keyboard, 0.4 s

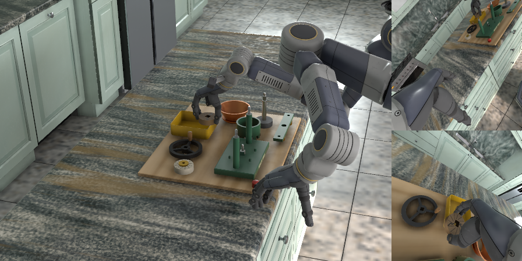R 15 890 1746, 1 100 -1, -78 1 63, 51, tips 15 14 124, 24 80 125, 7 81 125, -10 42 56, -22 42 51. L 170 781 1089, 0 100 0, 73 0 -68, 96, tips 15 12 123, 21 -105 124, 4 -106 125, -13 -107 122, -28 -104 102. Base. Camera 1865, -1 47 88, 100 3 0

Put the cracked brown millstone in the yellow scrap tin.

R> a39 f14 w53 e8 x15
